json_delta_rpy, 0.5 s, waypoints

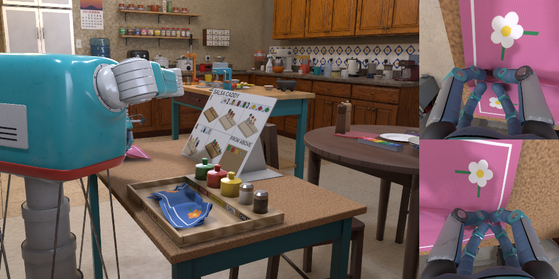R 428 48 822, -10 -11 -99, -99 -12 11, 6, tips 0 -11 121, 9 0 120, 0 9 120, -6 0 119. L 548 195 793, 8 12 -99, 13 -98 -11, 18, tips 0 17 121, 14 0 121, 0 -14 120, -15 0 120. Base. Camera -763 -838 1183, 89 39 -21, 41 -91 1

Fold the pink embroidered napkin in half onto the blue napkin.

{"right": {"position": {"x": 0.1, "y": 0.1, "z": 0.0}, "grip": 0.00, "thumb": {"thumb_x": 0.0, "thumb_y": 11.9, "thumb_z": -6.6}, "index": {"index_x": -16.0, "index_y": 0.0, "index_z": -10.3}, "middle": {"middle_x": 0.0, "middle_y": -15.9, "middle_z": -10.2}, "ring": {"ring_x": 13.9, "ring_y": 0.0, "ring_z": -9.2}}, "left": {"position": {"x": -3.9, "y": -4.3, "z": -0.5}, "rotation": {"roll": 0.1, "pitch": 0.1, "yaw": 0.0}, "grip": 0.00, "thumb": {"thumb_x": 0.0, "thumb_y": -13.3, "thumb_z": -5.4}, "index": {"index_x": -17.7, "index_y": 0.0, "index_z": -9.3}, "middle": {"middle_x": 0.0, "middle_y": 16.9, "middle_z": -9.0}, "ring": {"ring_x": 17.5, "ring_y": 0.0, "ring_z": -8.8}}}
